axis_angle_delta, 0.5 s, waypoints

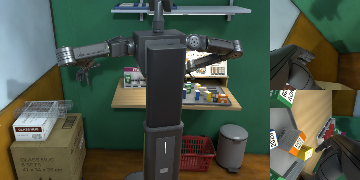R 370 -288 128, 61 -36 -71, 34 92 -18, 48, tips 13 -2 105, 12 80 105, 5 36 62, -8 34 55, -18 33 50. L 341 429 182, 0 0 -100, -90 -43 0, 81, tips 13 10 103, 18 -89 104, 3 -90 105, -11 -90 102, -24 -88 86. Base. Camera -1270 405 802, 90 -18 -40, -20 -98 0

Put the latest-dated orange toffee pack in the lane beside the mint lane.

right position: -15.5 -13.5 -0.8; rotation: 0.76 0.65 0.03 8.3; gripper: 4.8; thumb: 0.0 0.0 0.0; index: 0.0 0.0 0.0; middle: 0.0 0.0 -0.1; ring: 0.0 0.0 0.0; little: 0.0 0.0 0.0
left position: 0.0 0.0 0.0; rotation: -0.76 0.65 0.01 0.1
base: 0.0 0.0 0.0
